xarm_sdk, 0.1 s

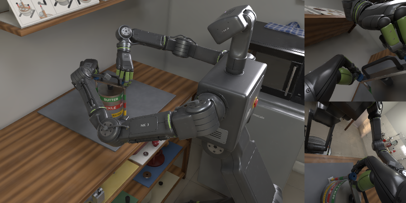R 505 -14 219, 12 13 -98, -75 67 0, 23, tips 15 27 125, 24 63 125, 6 67 125, -9 40 66, -21 39 59. L 655 15 225, 28 -51 -81, -40 71 -58, 0, tips 15 -47 122, 25 -50 126, 6 -51 126, -10 -41 62, -21 -40 56. Base. Camera -190 975 933, 40 -73 -56, -86 -51 5
right.set_servo_cartesian([505.4, -14.3, 219.3, -179.9, 10.3, -131.8])
right.set_gripper_position(203)
right.move_thumb(15.0, 27.3, 124.7)
right.move_index(24.1, 63.5, 125.3)
right.move_middle(5.9, 67.0, 125.2)
right.move_ring(-9.5, 40.2, 65.6)
right.move_little(-21.4, 39.2, 59.4)
left.set_servo_cartesian([654.9, 15.5, 224.8, -144.5, -0.1, -150.9])
left.set_gripper_position(0)
left.move_thumb(15.1, -47.4, 122.1)
left.move_index(25.0, -50.3, 125.8)
left.move_middle(5.9, -51.2, 126.0)
left.move_ring(-9.7, -41.4, 62.1)
left.move_little(-21.1, -39.9, 56.2)
base.move(0.0, 0.0, 0.0)

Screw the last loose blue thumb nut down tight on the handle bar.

right.set_servo_cartesian([505.6, -16.3, 219.3, -179.9, 10.2, -159.3])
right.set_gripper_position(40)
right.move_thumb(17.0, 44.3, 119.7)
right.move_index(22.1, 56.5, 123.3)
right.move_middle(5.9, 56.0, 122.2)
right.move_ring(-9.5, 40.2, 62.6)
right.move_little(-20.4, 39.2, 56.4)
left.set_servo_cartesian([654.8, 14.1, 219.9, -145.0, -0.1, -150.9])
left.move_thumb(15.7, -48.1, 122.0)
left.move_index(23.0, -45.0, 124.2)
left.move_middle(6.3, -45.1, 123.6)
left.move_ring(-9.8, -41.4, 61.3)
left.move_little(-21.5, -39.9, 55.6)
base.move(0.0, 0.1, 0.0)
